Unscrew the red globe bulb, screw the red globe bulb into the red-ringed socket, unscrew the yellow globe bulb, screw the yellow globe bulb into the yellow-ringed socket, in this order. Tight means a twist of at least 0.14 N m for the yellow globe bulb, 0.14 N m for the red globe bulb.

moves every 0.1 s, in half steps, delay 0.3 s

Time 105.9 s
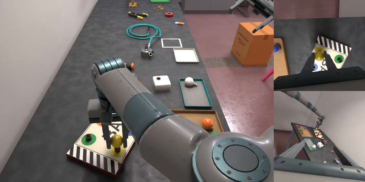C539 R614585479423526441436460566128e721619481 L484635354500600500400500501038e530560282

L504500500500642500500
L504500500500642500500e499496503
L504500500500644500500
L504500500500640500500
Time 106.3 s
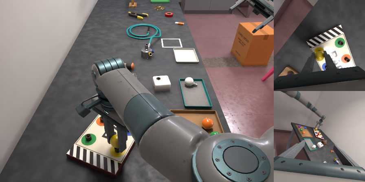C539 R614585479423526441436460566128e721619481 L484635354499600500431500573038e530560282

L504498500500624500500
L503498501500600500500
L502498499500564500500
hold
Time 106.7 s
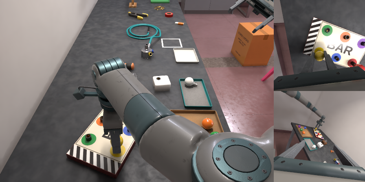C539 R614585479423526441436460566128e721619481 L484635354500600500504500600038e530560282

hold
hold
L502498499498502501500
hold
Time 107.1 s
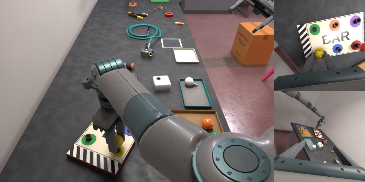C539 R614585479423526441436460566128e721619481 L484635354500600500546500589038e530560282

hold
hold
L502498499500500500514
hold
hold
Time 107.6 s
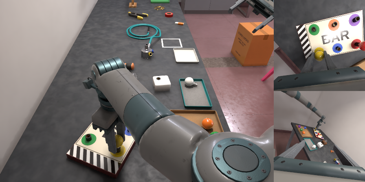C539 R614585479423526441436460566128e721619481 L484635354500600500548500588038e530560282

hold
L504496500500486500500
L504496500500464500500
L504498500500432500500
L502498499500400500500
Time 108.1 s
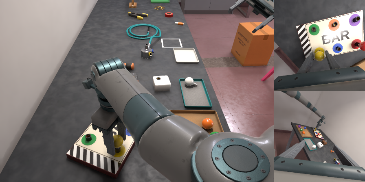C539 R614585479423526441436460566128e721619481 L484636354500600500548500588052e530560282

L502498499500378500500
L502496499500366500500
L502496499500362500500e496494506
L502496499500360500500
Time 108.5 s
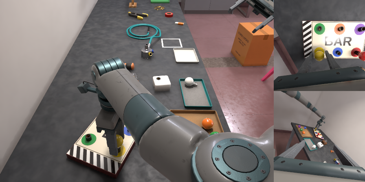C539 R614585479423526441436460566128e721619481 L484636354500600500518500598052e530560282

L502496499501360502500
L502496499500360500500
L502498499500360500500
L503498501500358500500
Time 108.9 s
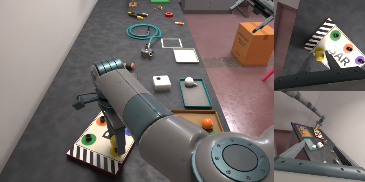C539 R614585479423526441436460566128e721619481 L484636354500600500446500584052e530560282

L504498500500358500500
L504498500500358500500
L504496499500360500500
L502496499500360500500
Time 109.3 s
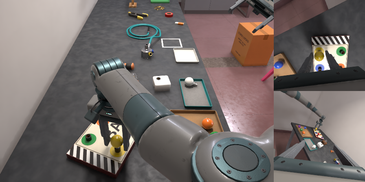C539 R614585479423526441436460566128e721619481 L484636354500600500402500521052e530560282

L502496499498360501500
L502498499498358501500
L503498501501358502500e499498503
L502498499501358502500
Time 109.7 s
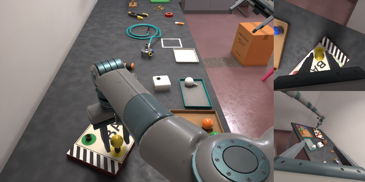C539 R614585479423526441436460566128e721619481 L484636354500600500416500445052e530560282

L502496499501360502500
L504496499500360500500
L502498499500360500500
L503498501500360500500
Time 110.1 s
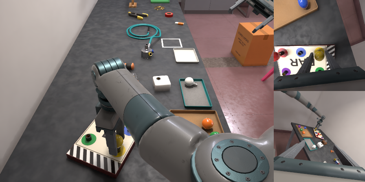C539 R614585479423526441436460566128e721619481 L484636354500600500481500402052e530560282

L503496501500360500500
L504496499500358500500
L504496499500368500500e499496503
L502498499500384500500
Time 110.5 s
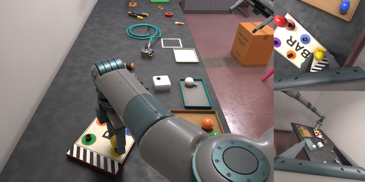C539 R614585479423526441436460566128e721619481 L484636354500600500556500417052e530561282

L502498499500412500500
L502498499500444500500
L503496501500470500500
L503496501500486500500
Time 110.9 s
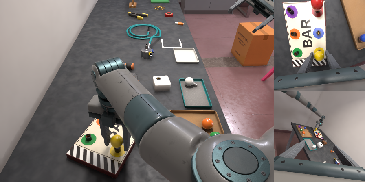C539 R614585479423526441436460566128e721619481 L484636354500600500597500476052e530560282

hold
hold
L502498499500500500479
hold
